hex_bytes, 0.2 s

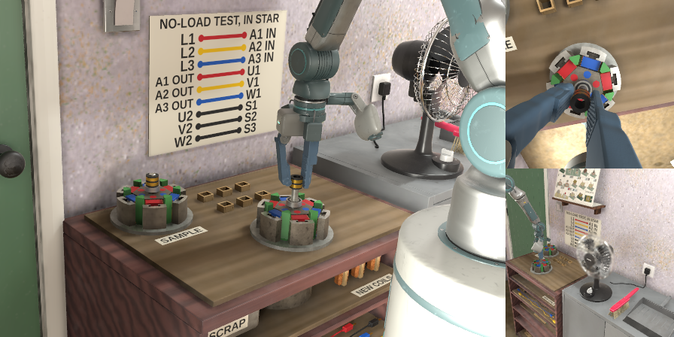R 130 475 1270, -1 100 1, 97 0 22, 25. Camera 604, 2 34 94, 100 -6 0

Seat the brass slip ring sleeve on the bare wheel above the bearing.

7FF7FD811800800800FFA
